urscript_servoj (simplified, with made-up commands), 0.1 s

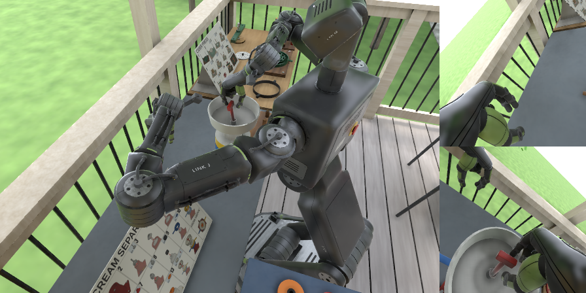R joints 99 22 -83 134 67 -93 91, 337 9 353, 0 0 -100, 94 34 0, 17, tips 15 25 124, 15 70 126, 6 44 77, -10 40 66, -21 38 59. L joints 107 75 -104 130 67 -64 52, 423 257 311, -1 0 -100, -98 18 1, 33, tips 15 -22 124, 23 -70 125, 6 -71 125, -10 -40 66, -21 -39 60. Torso joints 446. Base. Camera -175 636 964, 47 -51 -72, -74 -67 -1
right: servoj([1.7307, 0.3841, -1.4426, 2.3381, 1.1639, -1.6199, 1.5895])
right: rq_move(210)
right: set_thumb([0.015, 0.025, 0.124])
right: set_index([0.015, 0.070, 0.126])
right: set_middle([0.006, 0.044, 0.077])
right: set_ring([-0.010, 0.040, 0.066])
right: set_little([-0.021, 0.038, 0.059])
left: servoj([1.8670, 1.3009, -1.8091, 2.2772, 1.1771, -1.1201, 0.8990])
left: rq_move(166)
left: set_thumb([0.015, -0.022, 0.124])
left: set_index([0.023, -0.070, 0.125])
left: set_middle([0.006, -0.071, 0.125])
left: set_ring([-0.010, -0.040, 0.066])
left: set_little([-0.021, -0.039, 0.060])
set_torso([0.446])
set_base([0.000, 0.000, 0.0000])

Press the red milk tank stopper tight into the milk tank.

right: servoj([1.7707, 0.3431, -1.4045, 2.3080, 1.2199, -1.6594, 1.6128])
right: set_index([0.015, 0.069, 0.126])
right: set_middle([0.006, 0.044, 0.075])
right: set_ring([-0.010, 0.041, 0.065])
right: set_little([-0.021, 0.039, 0.059])
left: set_middle([0.006, -0.072, 0.125])
left: set_ring([-0.010, -0.040, 0.065])
set_base([0.000, 0.000, -0.0005])
